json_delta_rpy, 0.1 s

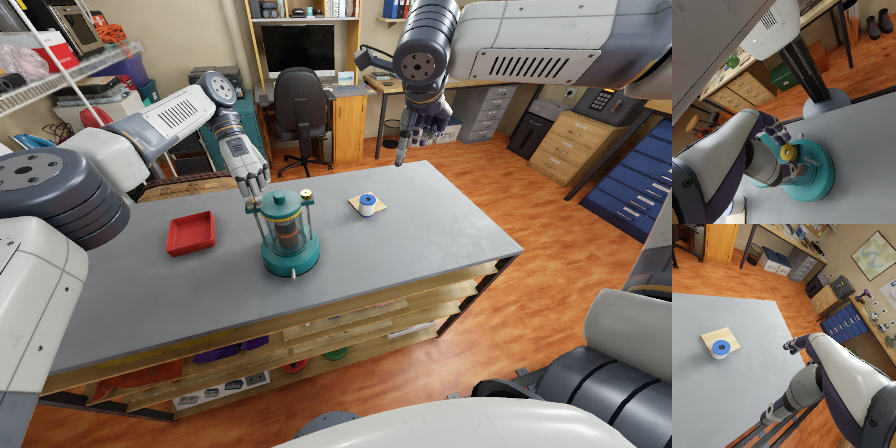R 535 -300 332, 0 0 -100, 65 -76 0, 96, tips 15 -12 123, 24 105 124, 6 106 125, -10 40 66, -21 39 60. L 588 69 231, -1 0 -100, 94 35 -1, 32, tips 15 -23 124, 24 -71 125, 6 -70 125, -10 -40 66, -22 -39 59. Base. Camera 128 -21 569, 68 -18 -71, -26 -97 0

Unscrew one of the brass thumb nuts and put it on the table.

{"left": {"position": {"x": 0.7, "y": -0.8, "z": -1.1}, "grip": 0.29, "thumb": {"thumb_x": -0.1, "thumb_y": -4.0, "thumb_z": -0.1}, "index": {"index_x": 0.0, "index_y": 3.0, "index_z": 0.0}, "middle": {"middle_x": 0.0, "middle_y": 5.0, "middle_z": 0.0}}}
